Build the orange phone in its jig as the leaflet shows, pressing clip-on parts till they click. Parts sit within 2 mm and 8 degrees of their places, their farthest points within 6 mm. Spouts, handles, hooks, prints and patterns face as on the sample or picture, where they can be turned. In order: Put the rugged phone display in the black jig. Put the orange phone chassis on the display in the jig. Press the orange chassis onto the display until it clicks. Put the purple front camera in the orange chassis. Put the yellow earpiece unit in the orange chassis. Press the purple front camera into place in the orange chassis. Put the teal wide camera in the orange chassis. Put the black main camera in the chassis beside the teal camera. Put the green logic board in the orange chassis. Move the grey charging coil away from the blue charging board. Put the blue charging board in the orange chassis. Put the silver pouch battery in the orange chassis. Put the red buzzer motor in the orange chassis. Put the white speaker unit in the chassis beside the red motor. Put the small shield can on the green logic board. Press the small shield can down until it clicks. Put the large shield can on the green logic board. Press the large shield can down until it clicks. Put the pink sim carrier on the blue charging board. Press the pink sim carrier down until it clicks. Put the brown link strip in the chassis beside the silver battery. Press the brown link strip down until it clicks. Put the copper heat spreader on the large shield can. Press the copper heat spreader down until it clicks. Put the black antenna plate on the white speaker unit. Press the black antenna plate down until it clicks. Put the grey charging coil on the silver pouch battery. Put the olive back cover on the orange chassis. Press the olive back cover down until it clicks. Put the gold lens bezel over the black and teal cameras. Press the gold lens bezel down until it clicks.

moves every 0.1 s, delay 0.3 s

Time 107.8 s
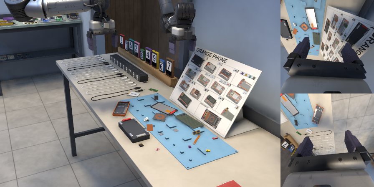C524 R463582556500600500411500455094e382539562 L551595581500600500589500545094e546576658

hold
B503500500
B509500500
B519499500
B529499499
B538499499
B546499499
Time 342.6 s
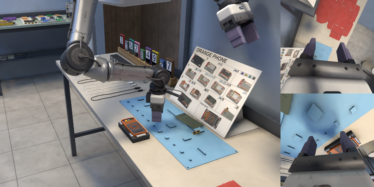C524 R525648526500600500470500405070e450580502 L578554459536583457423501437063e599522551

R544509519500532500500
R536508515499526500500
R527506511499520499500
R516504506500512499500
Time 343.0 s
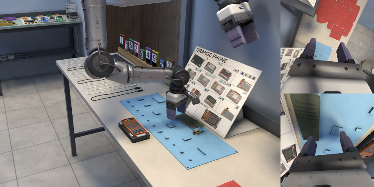C524 R547653535500600501424500436070e467589518 L578554459536583457423501437063e599522551

R508502503500506500500
hold
hold
hold
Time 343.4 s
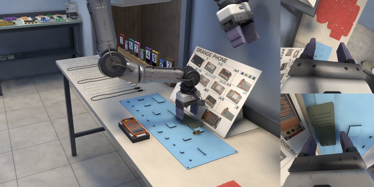C524 R553654537500600500414500448070e475590524 L578554459536583457423501437063e599522551

R501502499
R502505498
R504508496
R504509495
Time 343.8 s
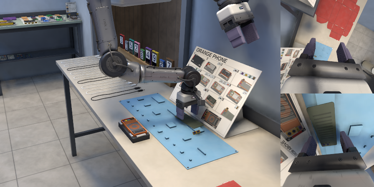C524 R554655537500600500414500449070e475590525 L578554459536583457423501437063e599522551

R503508496e505498497
R501507499
R500505499
R500504500
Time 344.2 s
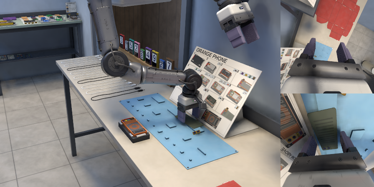C524 R555658535500600500414500449070e477590524 L578554459536583457423501437063e599522551

hold
hold
R500500501500500500486
hold
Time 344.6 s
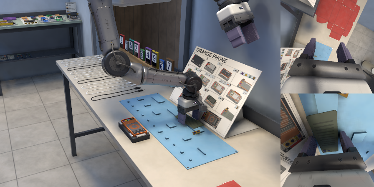C524 R555660535500600500414500449070e478590524 L578554459536583457423501437063e599522551

hold
hold
hold
hold
hold
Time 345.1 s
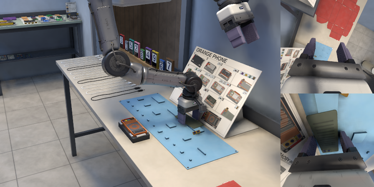C524 R555660535500600500414500449061e478590525 L578554459536583457423501437063e599522551

hold
R500497500
R499495499
R495490498
R488486496500501500500
R472483490
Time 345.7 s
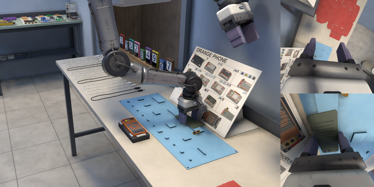C524 R555659535500600500414500449059e477590524 L578554459536583457423501437063e599522551

R456484485500502500500
R443486481500503500500
R438488480500503500500e438490479
R436492479500503500500e438484479
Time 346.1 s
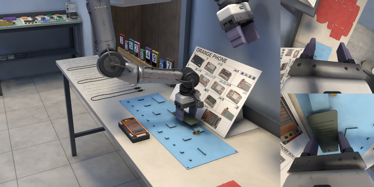C524 R547653533500600500414500450059e465590520 L578554459536583457423501437063e599522551

R436496478500503500500
R439499479500503500500
R443501481
R454501484500502501500
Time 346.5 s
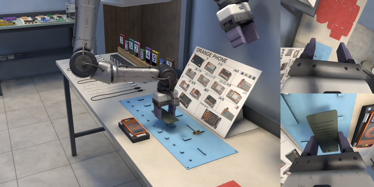C524 R521648525500600500411500454059e438584513 L578554459536583457423501437063e599522551

R465502488
R480505493500501500500
R490508497
R496508499
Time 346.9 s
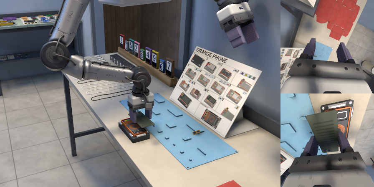C524 R498648518500600500410500457059e420575510 L577554459536583457423501437063e599522551

R499506500
R500504500
hold
hold
